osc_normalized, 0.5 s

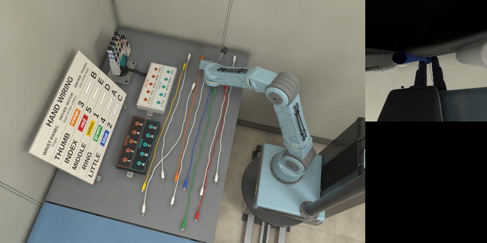R 499 -351 14, -1 -77 -64, 100 -2 1, 10. Base. Camera 468 594 1296, 9 -43 -90, -97 -23 1

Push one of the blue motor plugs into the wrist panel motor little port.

[0.055, 0.068, 0.224, 0.132, -0.170, -0.165, 0.99, 0.000, 0.000, 0.000]
